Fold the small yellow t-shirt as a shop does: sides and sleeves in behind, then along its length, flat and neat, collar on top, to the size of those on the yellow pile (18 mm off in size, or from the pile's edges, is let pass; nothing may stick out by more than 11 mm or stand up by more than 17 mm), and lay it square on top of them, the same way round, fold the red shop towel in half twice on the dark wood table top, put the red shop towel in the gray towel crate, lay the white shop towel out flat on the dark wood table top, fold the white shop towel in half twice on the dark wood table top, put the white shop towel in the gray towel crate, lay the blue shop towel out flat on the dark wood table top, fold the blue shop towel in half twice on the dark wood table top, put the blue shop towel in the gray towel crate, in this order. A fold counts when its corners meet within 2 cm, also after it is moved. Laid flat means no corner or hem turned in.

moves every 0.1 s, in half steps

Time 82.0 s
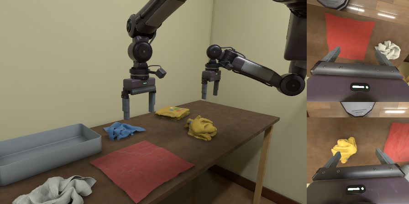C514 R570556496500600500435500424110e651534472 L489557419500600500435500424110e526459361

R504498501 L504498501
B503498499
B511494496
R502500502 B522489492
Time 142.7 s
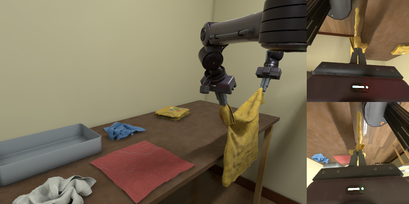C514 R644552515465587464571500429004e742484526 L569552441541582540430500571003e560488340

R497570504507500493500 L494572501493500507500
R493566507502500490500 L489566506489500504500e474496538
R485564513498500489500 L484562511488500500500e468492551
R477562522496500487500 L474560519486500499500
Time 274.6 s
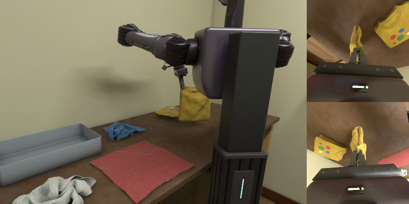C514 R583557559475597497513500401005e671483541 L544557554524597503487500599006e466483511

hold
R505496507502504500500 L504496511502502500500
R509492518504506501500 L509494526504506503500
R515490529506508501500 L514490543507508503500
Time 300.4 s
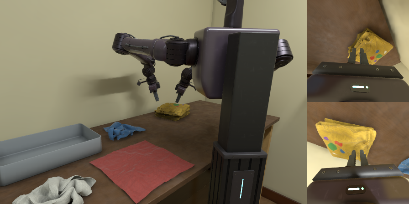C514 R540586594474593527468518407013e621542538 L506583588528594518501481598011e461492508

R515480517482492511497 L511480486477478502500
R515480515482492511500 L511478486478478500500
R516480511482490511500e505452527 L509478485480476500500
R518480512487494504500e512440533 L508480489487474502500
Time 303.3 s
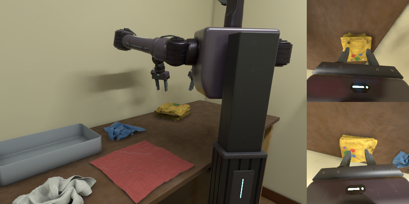C514 R564566601481598507466500406049e636500552 L513565582514597520418500557059e462488508

R503498496500500500540 L502498498500500502540
R503498496500500500540 L502498498500500502536
R502498498500500500532
hold
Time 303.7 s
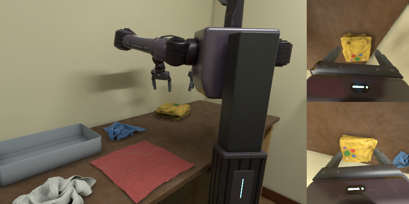C514 R564566601481598507466500406107e636500552 L513565582513597520418500557110e462488508

hold
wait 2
R503500496
hold
hold
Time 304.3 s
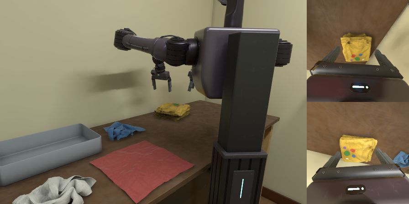C514 R564566601481598507466500406110e636500552 L513565582513597520418500557110e462488508

hold
R503498496 B501498503
B504491511
B508481523
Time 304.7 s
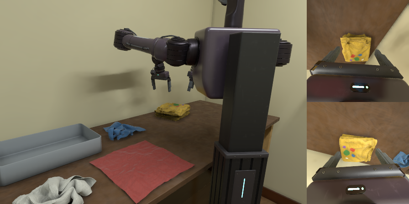C514 R562566601481598507468500405110e636500554 L512565582513597520416500555110e463488507

B513472536
B517463546
B521456555
B525450563
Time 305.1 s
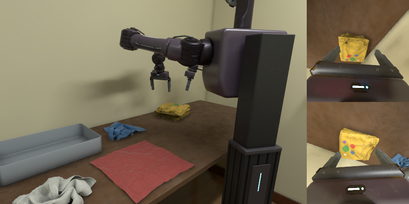C514 R557566608480598503483500401110e637500569 L511565580510597522409500542110e471488500

B527446570
B529443574
B530442576
B530442576
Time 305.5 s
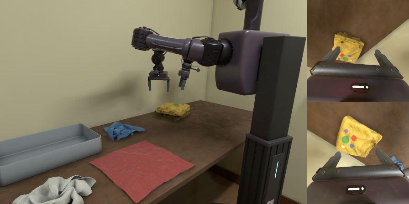C514 R546566614480598499506500400110e632500594 L507565577505597523402500520110e487488490

B529444574
B527446570
B525451564
B521457556
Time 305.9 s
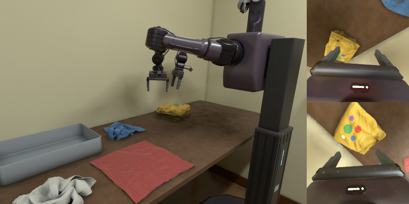C514 R535566618480598495526500403110e623500617 L505565574500597524400500499110e503488484

B517464546
B513472536
B509481525
B504490513
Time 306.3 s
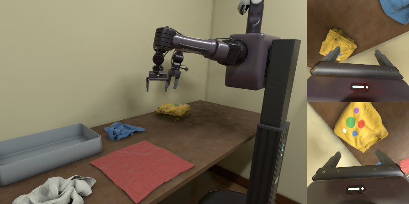C514 R530566620481598493536500407110e616500629 L504565572497597524401500489110e512488482

hold
hold
hold
R502500500500500502500 L502500500
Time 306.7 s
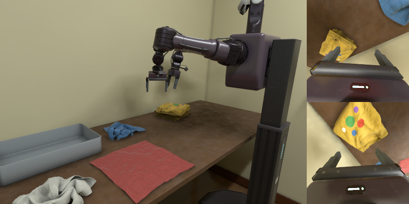C514 R530566618481598493536500407110e616500629 L503565571497597524401500489110e513488482

R504500503
hold
hold
hold
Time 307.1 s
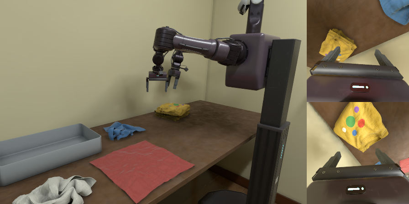C514 R530566619480598493536500407110e616501629 L504565572497597524401500489110e513488482

R504498499 L504498499
R511500508500494500500 L507500505502506500500
R519504518500486500500e510492510 L514504513502514500500
R529508528500480500500e519486516 L519508520504520499500
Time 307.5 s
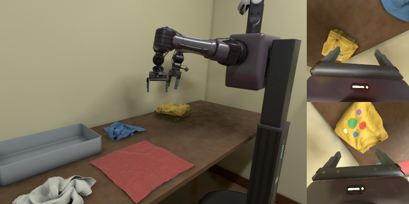C514 R532567621481598491542500409110e618500631 L505566574499597525400500496110e513488483

R536508534500474500500e525484519 L524512525506526499500
R538510536500472500500e525480517 L526512525506528499500
R538510536500470500500e520478512 L526512525506528499500
R538508538500472500500e522480512 L524512525506528499500
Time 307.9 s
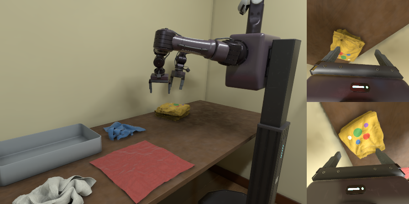C514 R540569630483598488561500421110e624495635 L510569579506596529402501517110e512489485

R538510538500472500500e518482510 L523512527506528499500
R538512538500472500500e517480507 L525512527506528499500
R539510538500472500500e513480505 L526510525507528497500
R540510536500470500500e508482502 L526510525507528497500
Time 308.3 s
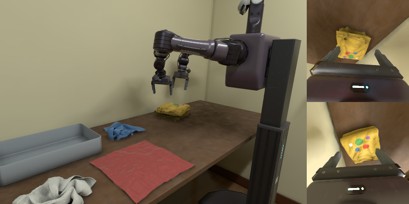C514 R547572638486598484576500436110e629491637 L515572585514594531408501538110e512490490

R538508536500472500500 L524512523506526499500
R529506530500478500500 L521510518506522499500
R522506521500484500500 L514506513504516499500
R515502509 L507502505502508500500
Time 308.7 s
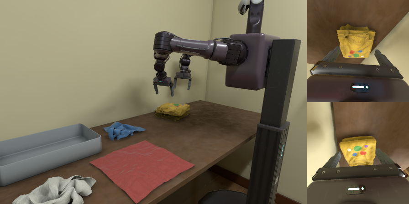C514 R553574644489598482586500448110e632489638 L518574589519593532414500551110e512492493

R506500501
hold
hold
hold
hold
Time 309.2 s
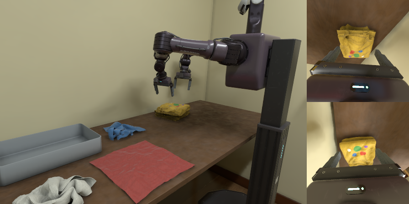C514 R553574644489598482585500448110e632489638 L518574589519593532414500552110e512492494

hold
R503500496
L501498496
hold
L502498498
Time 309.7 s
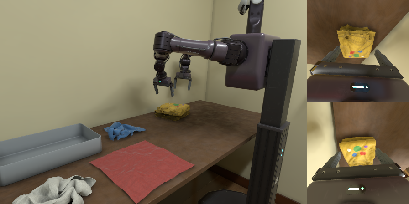C514 R553574644489598482585500448110e632489638 L518574589519593532414500552110e512492493

hold
R501504496 L507504507
R499514494 L511514518
R496528489500498500500 L518524534
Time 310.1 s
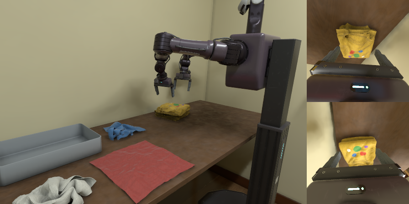C514 R552576643489598482586500448110e631490638 L519576592519593532414500552110e512492496

R493542484 L523534549
R491548482 L528540556500498500500
R491550482 L530542557
R492550480 L529540559e515518570
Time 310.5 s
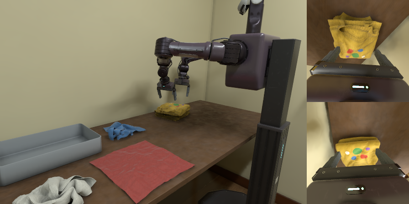C514 R550587640489598482586500449110e628496637 L525585604519593532414500551110e513497508

R492548480 L530540557
R492548480502498500500 L530540557
R492550480 L529542559
R491544482 L525536552502498500500
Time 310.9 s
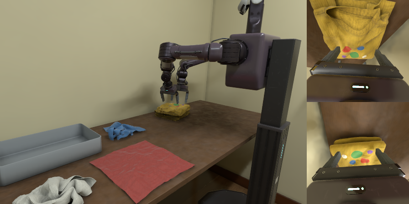C514 R547598635490598482586500450110e624502635 L531595617519593532414500551110e518502523

R494532489 L521526539
R498518489 L514514523
R501506494
hold
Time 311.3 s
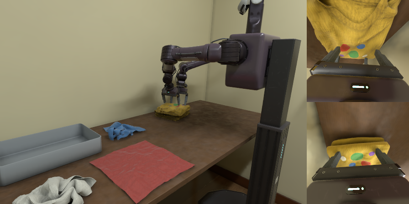C514 R546602634490598482586500450110e622505634 L533598622519593533414500550110e521505528

L501498496
hold
hold
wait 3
R503500496
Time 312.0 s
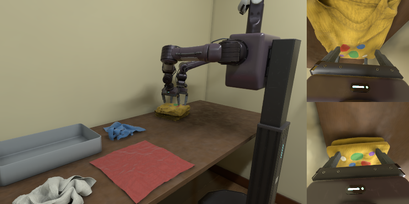C514 R546602634490598482586500450110e622505634 L533598622519593533414500550110e521505528

R502502498
R502506498
R502510498
R503510496
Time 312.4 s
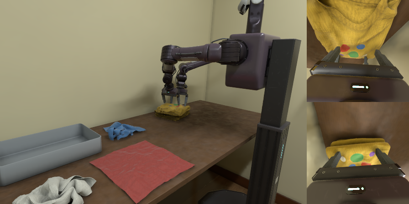C514 R546604634490598482586500450110e622506633 L533598622519593533414500550110e521505528

R502508498
R502510498
R502510498
R503510496
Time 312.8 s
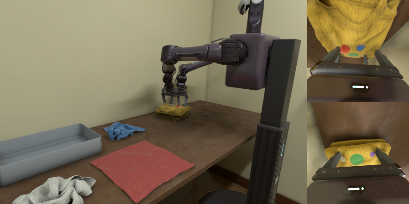C514 R546606634490598482586500450110e622507633 L533598622519593533414500550110e521505528

R503510496
R502510498
R502510498
R502508498
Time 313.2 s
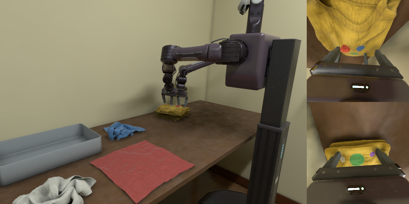C514 R546609634490598482586500450110e621509633 L533598622519593533414500550110e521505528

R502506498
hold
R503502496
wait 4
R502502498
